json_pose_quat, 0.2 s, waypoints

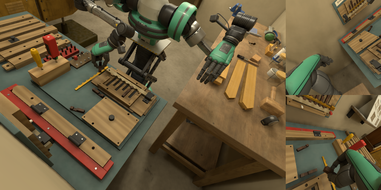R 493 12 995, 1 0 -100, 65 -76 1, 3, tips 15 34 124, 16 58 125, 6 45 63, -10 43 56, -22 42 51. L 314 441 1141, 0 0 -100, -100 1 0, 96, tips 15 12 123, 21 -106 124, 4 -106 125, -13 -107 122, -28 -104 102. Base. Camera 907 410 1515, -61 -20 -77, -54 82 21
{"right": {"position": [0.493, 0.012, 0.995], "rotation": [0.003, 0.939, 0.343, 0.003], "gripper": 0.003, "thumb": [0.015, 0.034, 0.124], "index": [0.016, 0.058, 0.125], "middle": [0.006, 0.045, 0.063], "ring": [-0.010, 0.043, 0.056], "little": [-0.022, 0.042, 0.051]}, "left": {"position": [0.314, 0.441, 1.141], "rotation": [0.001, 0.704, -0.711, 0.002], "gripper": 0.096, "thumb": [0.015, 0.012, 0.123], "index": [0.021, -0.106, 0.124], "middle": [0.004, -0.106, 0.125], "ring": [-0.013, -0.107, 0.122], "little": [-0.028, -0.104, 0.102]}, "base": [0.000, 0.000, 0.000]}

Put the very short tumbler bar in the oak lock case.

{"right": {"position": [0.474, 0.022, 0.991], "rotation": [0.003, 0.964, 0.265, 0.003], "gripper": 0.000, "thumb": [0.016, 0.044, 0.121], "index": [0.018, 0.048, 0.122], "middle": [0.006, 0.045, 0.064], "ring": [-0.010, 0.044, 0.055], "little": [-0.021, 0.042, 0.051]}}
